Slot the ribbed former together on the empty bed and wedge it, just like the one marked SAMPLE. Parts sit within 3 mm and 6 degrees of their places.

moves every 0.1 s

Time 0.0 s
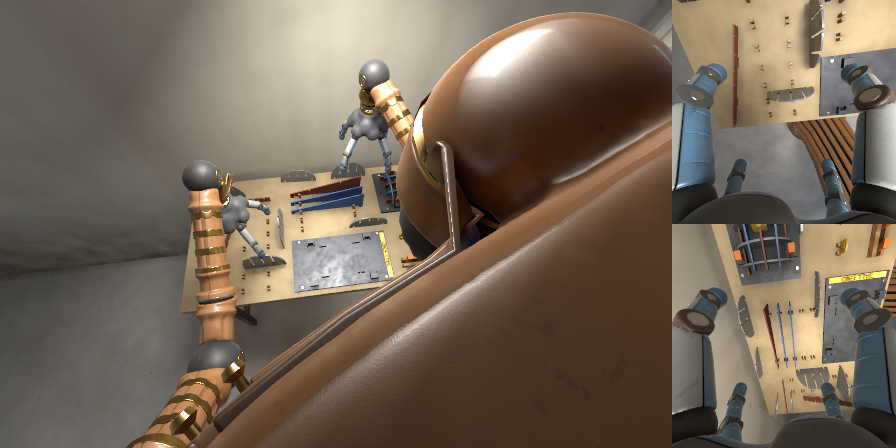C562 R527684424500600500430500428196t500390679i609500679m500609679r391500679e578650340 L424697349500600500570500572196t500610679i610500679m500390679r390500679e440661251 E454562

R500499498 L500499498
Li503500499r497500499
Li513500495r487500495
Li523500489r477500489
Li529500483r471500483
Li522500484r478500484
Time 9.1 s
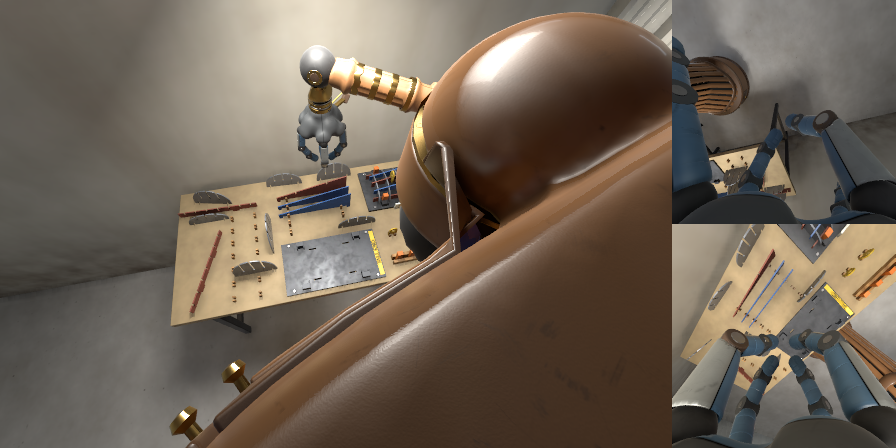C562 R492662400500600500512500401029t500475679i524500679m500524679r476500679e589608374 L325668190500600501424501435014t500517679i646500658m500483679r354500657e392583107 E454562

B500490447
B499489439
B499488432
B499487428
B499487424
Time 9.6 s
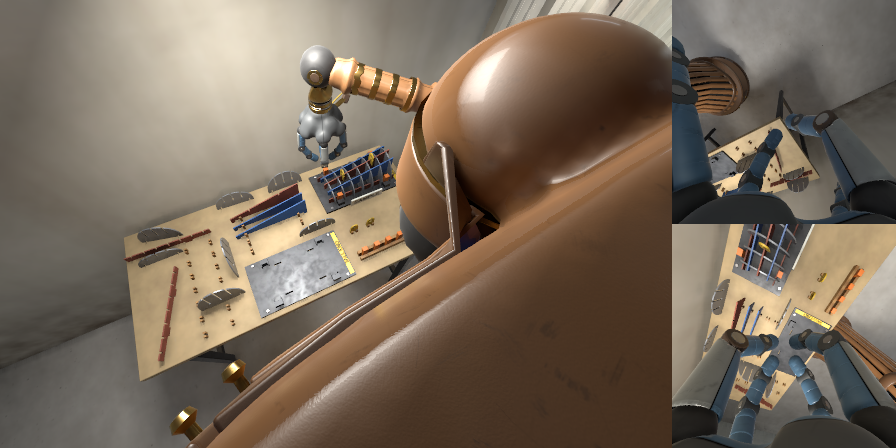C562 R492662400500600500512500401029t500475679i524500679m500524679r476500679e587608374 L325668190500600500424501435014t500517679i646500658m500483679r354500657e393582105 E454562

B499486422
L502499500 B500486421
B500486422
B499487424
B499487427
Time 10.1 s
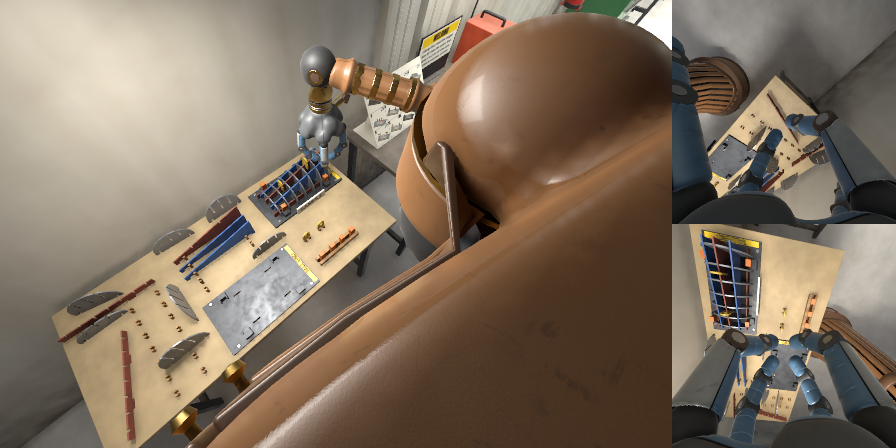C562 R492663399500600500512500401029t500475679i524500679m500524679r476500679e587608374 L325668190500600500424500435014t500517679i646500658m500483679r354500657e392582105 E454562

B499488432
B499489439
B500490447
B500492455
B500494464
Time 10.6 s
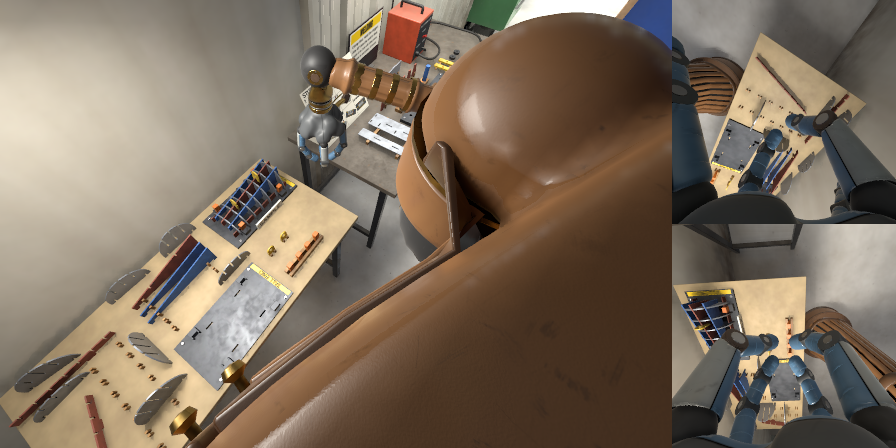C562 R492663399500600500512500401029t500475679i524500679m500524679r476500679e589609373 L325667190500600500424500435014t500517679i646500658m500483679r354500657e390582107 E454562

B500496474
B500497485
hold
hold
hold
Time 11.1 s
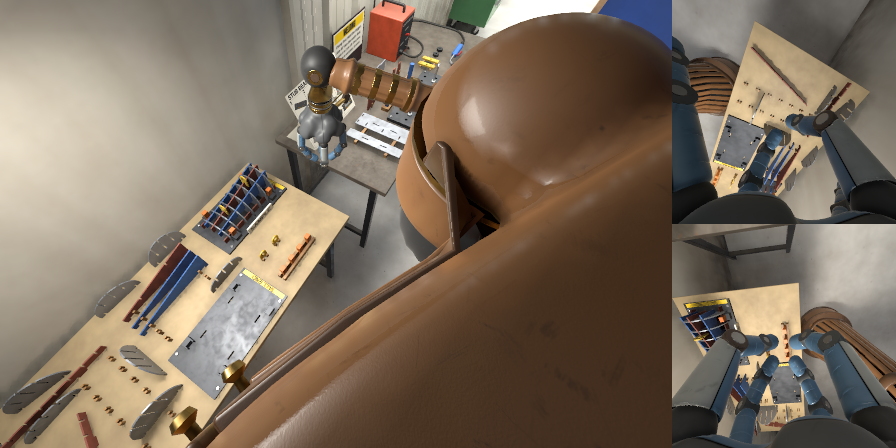C562 R492662399500600500512500401029t500475679i524500679m500524679r476500679e591609372 L325668190500600500424500435014t500517679i646500658m500483679r354500657e389582109 E454562

hold
hold
hold
hold
hold
hold
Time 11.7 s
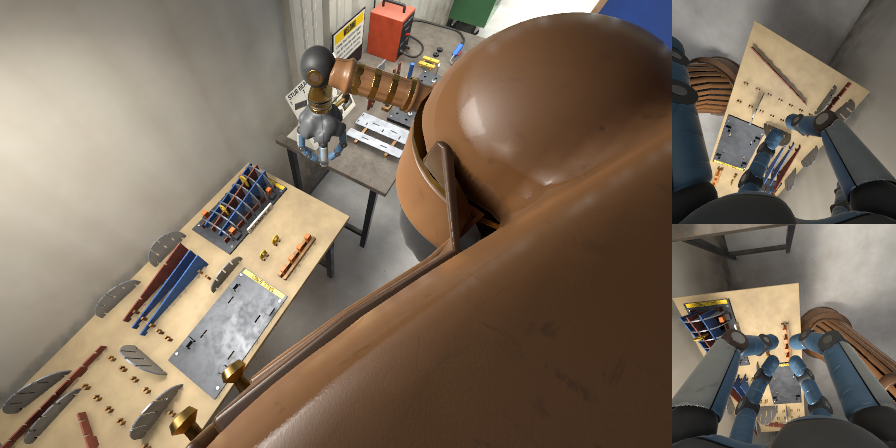C562 R492662400500600500512500401029t500475679i524500679m500524679r476500679e591608372 L325668190500600500424500435014t500517679i646500658m500483679r354500657e389582109 E454562

R501500499 L501500499
R501503499e498504501 L501503499e498504501
R501508500e498509501 L501508500e498509501
R501514500e499514501 L502513500e498515501
R501519500e499518501 L501518500e498519501
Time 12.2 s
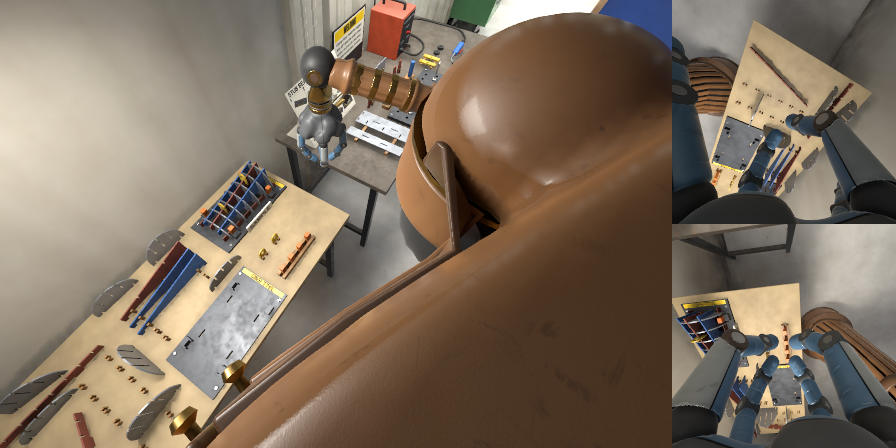C562 R492663400500600500512500401029t500475679i524500679m500524679r476500679e591609373 L325668190500600500424500435014t500517679i646500658m500483679r354500657e389583109 E454562

R502523499e499522500 L501522500e499522501
R502525499e499523499 L501525500e499524502
R501522500e499521500 L502522499e499522501
R501519500e498520501 L502519499e499520501
R501519499e499520501 L501519499e498520501
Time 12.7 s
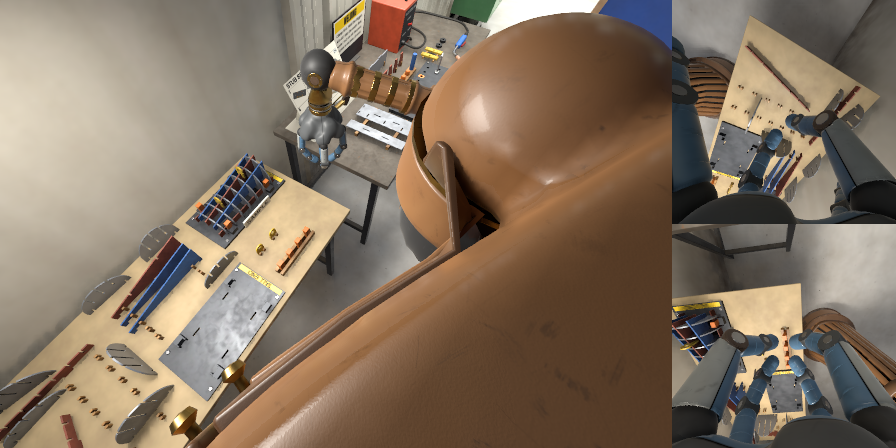C562 R492664400500600500512500401029t500475679i524500679m500524679r476500679e591608372 L325670190500600500424500435014t500517679i646500658m500483679r354500657e389582109 E454562

R501520499e499521501 L501520500e498521501
R502521500e499521501 L502520500e498521501
R501521500e499521501 L502520500e499521501
R501519500e499520501 L501519500e499521501
R501519499e499520501 L501519499e498520501
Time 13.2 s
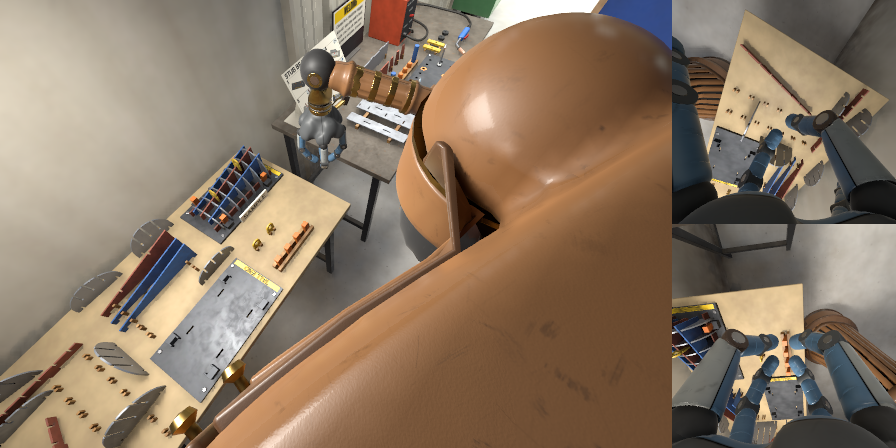C562 R492664400500600500512500401029t500475679i524500679m500524679r476500679e591608372 L325669190500600500424500435014t500517679i646500658m500483679r354500657e389582109 E454562

R502520499e499521501 L501520499e498521501
R502522499e499522501 L501521500e499523501
R501522500e498522501 L501521500e499523501
R501521500e498522501 L501521500e499521501
R501520500e498521501 L501520499e499521501
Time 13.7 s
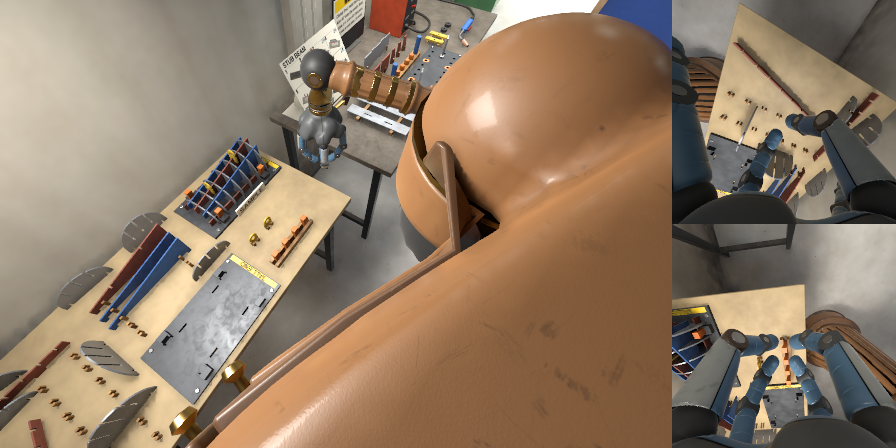C562 R492664400500600500512500401029t500475679i524500679m500524679r476500679e591608372 L325669190500600500424500435014t500517679i646500658m500483679r354500657e389582109 E454562

R501519499e499520501 L502519499e499520501
R501520499e499520501 L502519500e499520501
R501518500e499520501 L501517500e498519501
R501514500e499518502 L501513500e498517501
R501508500e499511502 L501508500e498511501
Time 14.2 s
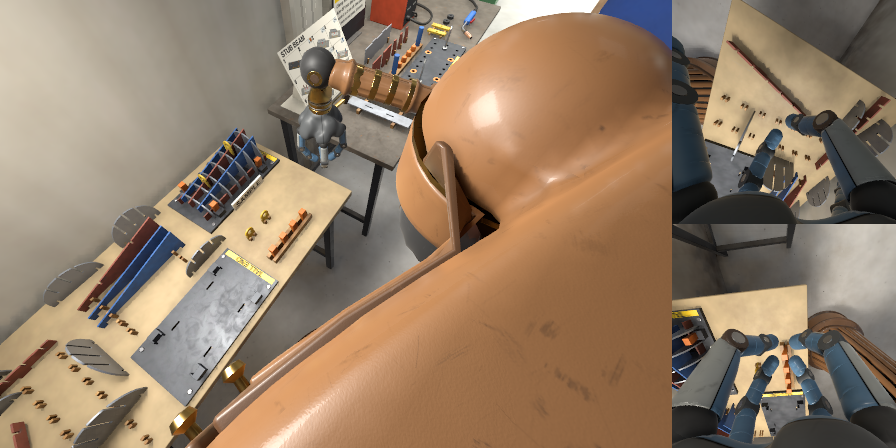C562 R492663400500600500512500401029t500475679i524500679m500524679r476500679e591608372 L325668190500600500424500435014t500517679i646500658m500483679r354500657e389582109 E454562

hold
hold
L501500499
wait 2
E503500
E518500
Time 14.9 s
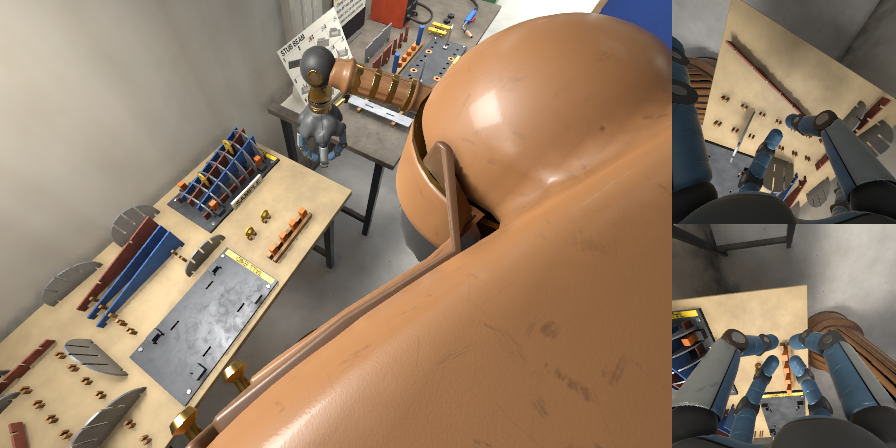C562 R492663400500600500512500401029t500475679i524500679m500524679r476500679e591609373 L325668190500600500424500435014t500517679i646500658m500483679r354500657e389583109 E454562

E546500
E580500
E610500
R501500499 E632500
E642500
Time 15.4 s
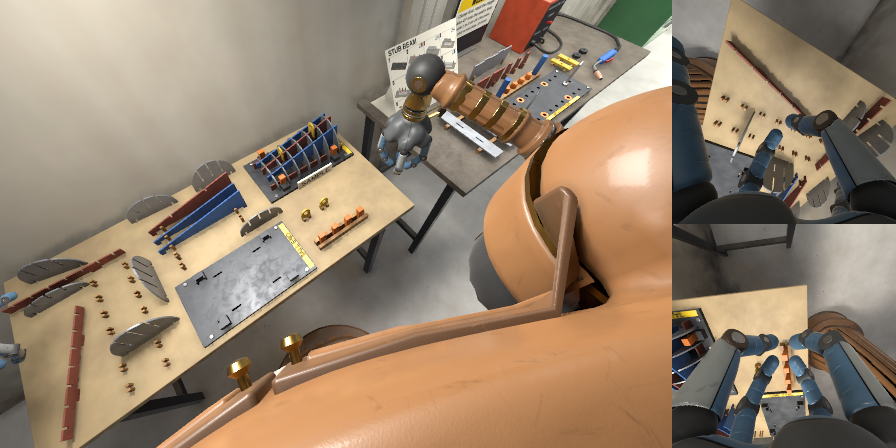C562 R562663389500600500469500405029t500475679i524500679m500524679r476500679e641609322 L322668269500600500404500473014t500517679i646500658m500483679r354500657e346583169 E479562

E639500
E622500
E595500
E560500
hold
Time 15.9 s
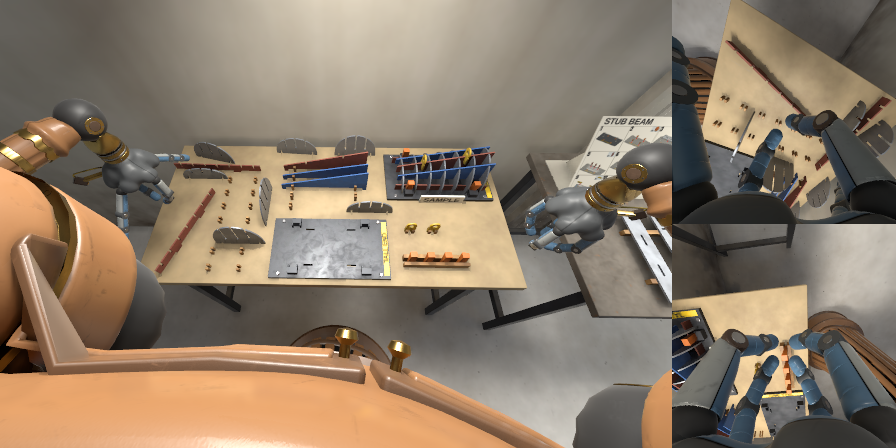C562 R640663325500600500420500440029t500475679i524500679m500524679r476500679e665609225 L375668367500600500406500534014t500517679i646500658m500483679r354500657e337583271 E515562

hold
hold
hold
hold
hold
L501504499
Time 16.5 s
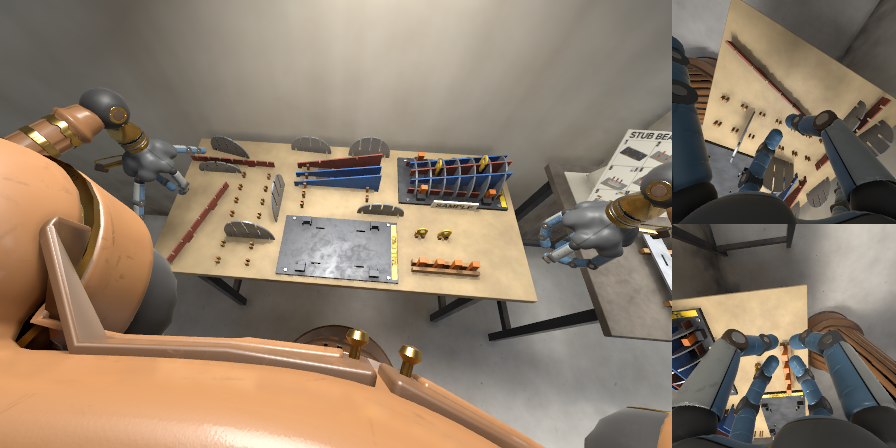C562 R643663320500600500417500444029t500475679i524500679m500524679r476500679e665609219 L381668372500600500407500538014t500517679i646500658m500483679r354500657e338583278 E517562

L501512500
L502524501
L503535501
L504540501500501500500
L504538501
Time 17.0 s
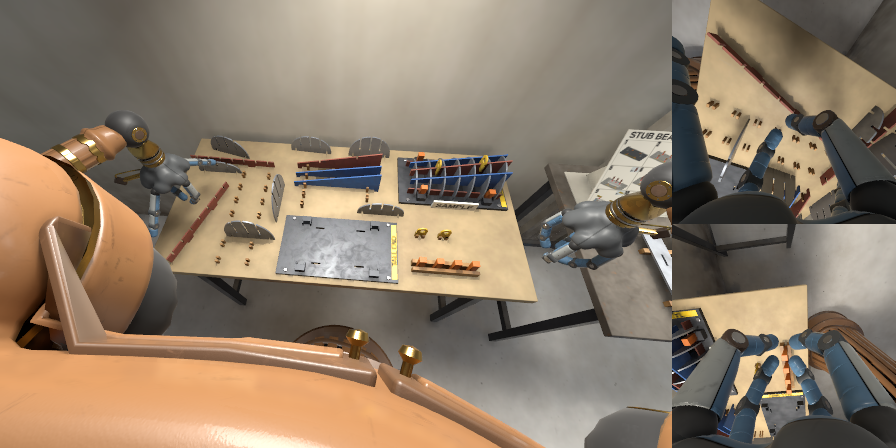C562 R643663320500600500417500444029t500475679i524500679m500524679r476500679e665609219 L382683373501600499408501539014t500517679i646500658m500483679r354500657e340591280 E517562

L502531500501500501500
L501522500
L501512499
L501506498
hold
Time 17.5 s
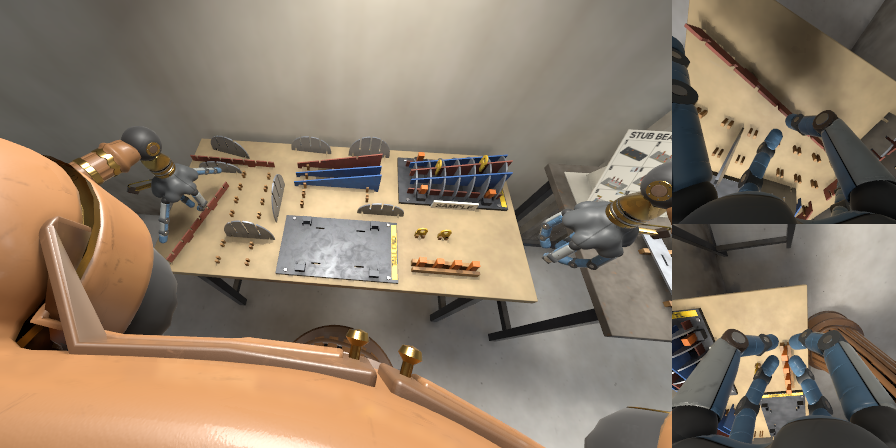C562 R643663320500600500417500444029t500475679i524500679m500524679r476500679e665609219 L383694373500600500408500539014t500517679i646500658m500483679r354500657e342598281 E517562

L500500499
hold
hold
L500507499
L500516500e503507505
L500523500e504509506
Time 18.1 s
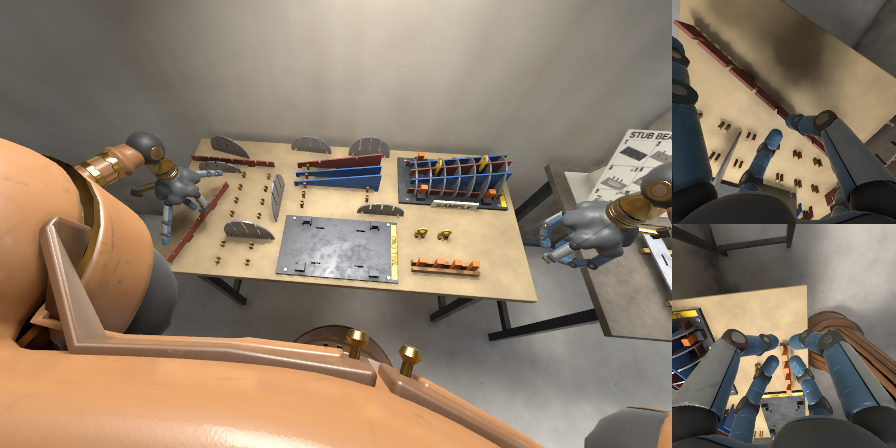C562 R643663320500600500417500444029t500475679i524500679m500524679r476500679e665608219 L383699374500600500408500539014t500517679i646500658m500483679r354500657e343599281 E517562

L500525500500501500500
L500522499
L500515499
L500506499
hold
